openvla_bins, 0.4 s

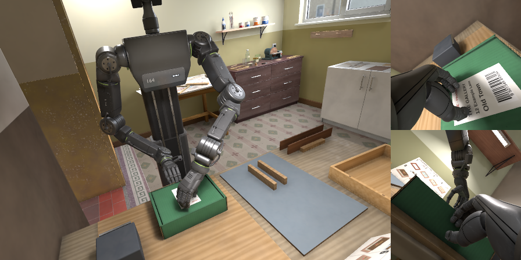R -70 227 880, 39 84 -37, 15 -46 -88, 16, tips 13 25 104, 17 53 105, 3 53 105, -10 54 102, -23 56 92. L -24 246 736, 8 89 46, 78 -34 53, 38, tips 12 -14 104, 17 -65 105, 3 -64 105, -11 -66 102, -23 -67 92. Base. Camera 1442, -13 -89 -43

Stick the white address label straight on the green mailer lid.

128 128 128 128 128 128 53 128 128 128 128 128 128 129 128 128 128 128 128 128 128 128 119 120 148 128 128 128 129 128 128 128 128 128 128 128 128 128 128 128 128 128 128 128 128 128 128
